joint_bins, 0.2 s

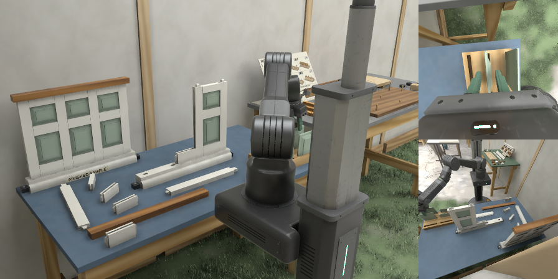R joints 49 81 27 -11 61 46, 507 -664 156, 0 -26 -97, -100 0 0, 32. Torso joints 519. Base. Camera -674 817 821, 73 -58 -37, -63 -78 0

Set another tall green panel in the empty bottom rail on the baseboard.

128 135 126 127 122 129 73 128 128 128 128
